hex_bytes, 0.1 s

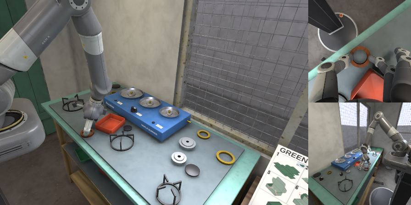R -331 610 785, -34 94 -2, -12 -2 99, 43, tips 0 -30 176, 30 105 171, 0 37 178, -30 106 170. Base. Camera 1515, 2 48 88, 100 -5 0

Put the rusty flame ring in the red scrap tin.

8118027CF800800800D0A8008008008007E68048008008008007E7811800800800
